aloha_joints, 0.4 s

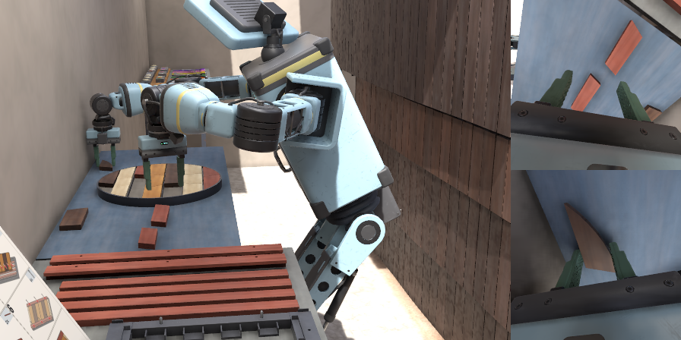R joints 109 30 -89 46 87 -85 104, 666 -332 21, 0 0 -100, -100 -4 0, 42. L joints 125 69 -91 120 97 -95 -24, 422 332 134, 0 0 -100, 97 26 0, 70. Torso joints 417. Base. Camera 323 1853 583, -8 -96 -27, -100 9 -2
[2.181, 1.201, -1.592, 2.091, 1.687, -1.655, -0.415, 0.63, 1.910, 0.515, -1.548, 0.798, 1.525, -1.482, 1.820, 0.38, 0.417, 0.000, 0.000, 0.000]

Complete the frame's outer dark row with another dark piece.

[2.182, 1.201, -1.592, 2.093, 1.687, -1.655, -0.414, 0.63, 1.917, 0.540, -1.546, 0.846, 1.524, -1.490, 1.843, 0.31, 0.417, 0.000, 0.000, 0.000]
